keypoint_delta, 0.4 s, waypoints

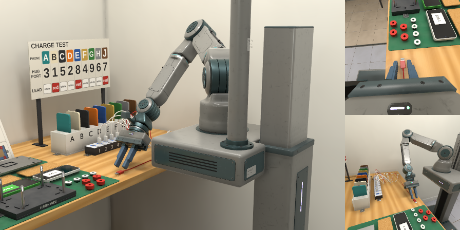R -173 471 1484, -38 73 -56, -82 1 57, 25. Base. Camera 503, 0 20 98, 100 0 0

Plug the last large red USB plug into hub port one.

R504523505490486489490485490 B500500500
